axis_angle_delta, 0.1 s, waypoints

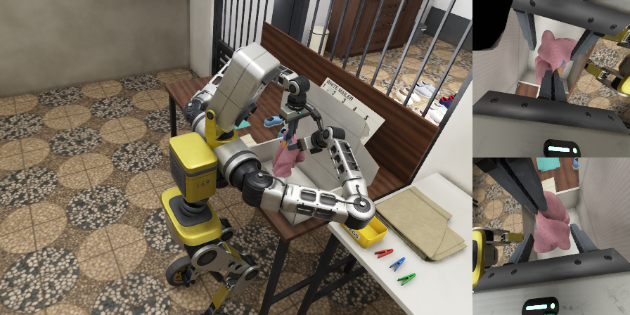R 380 -25 1018, 0 71 -71, 100 1 0, 73. L 372 20 1056, 8 0 -100, -100 -1 -8, 3. Base. Camera -413 -787 1824, 42 64 -64, 87 -49 8

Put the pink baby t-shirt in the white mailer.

right position: 0.1 0.3 -0.4; rotation: 0.09 -0.86 -0.50 0.1
left position: 0.0 0.0 0.0; rotation: 0.05 -0.49 0.87 0.6; gripper: 0.5
